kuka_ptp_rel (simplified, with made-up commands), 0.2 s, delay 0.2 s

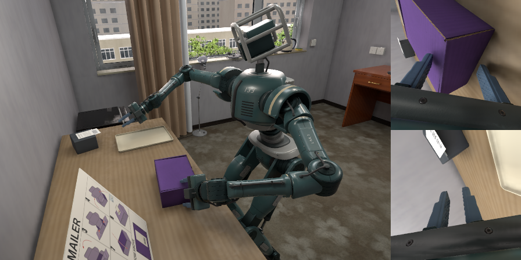R joints 103 70 -121 103 13 -26 13, 613 -372 930, 92 6 -39, -39 25 -89, 22. L joints 52 64 -62 95 124 -52 5, 491 209 851, 21 -80 -57, 14 60 -79, 73. Torso joints 320. Base. Camera 719 863 1437, -35 -83 -43, -91 41 -4

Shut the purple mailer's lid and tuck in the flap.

R: PTP_REL {A1 -8.54, A2 -3.01, A3 9.18, A4 -15.09, A5 -5.87, A6 14.15, A7 -3.36}
L: PTP_REL {A1 -0.10, A2 0.04, A3 0.02, A4 0.00, A5 0.06, A6 0.05, A7 -0.13}
L: GRIP(72.0)
